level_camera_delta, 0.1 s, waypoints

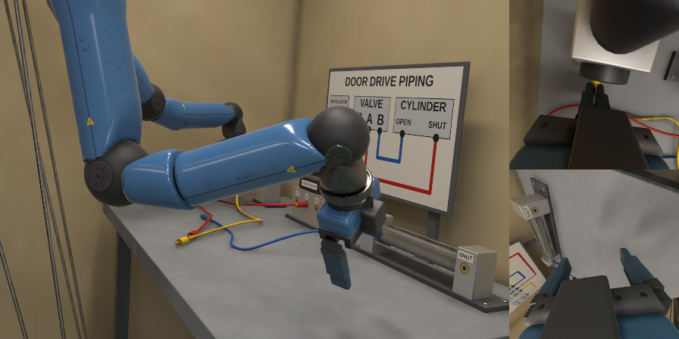R 167 213 775, 28 79 54, -52 60 -61, 94. L -6 255 1646, 29 95 13, 41 0 -91, 8. Base. Camera 321, 1 13 99, 100 -7 0

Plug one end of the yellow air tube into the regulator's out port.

R500500499500500501500 L499500499500500500522 B500500500
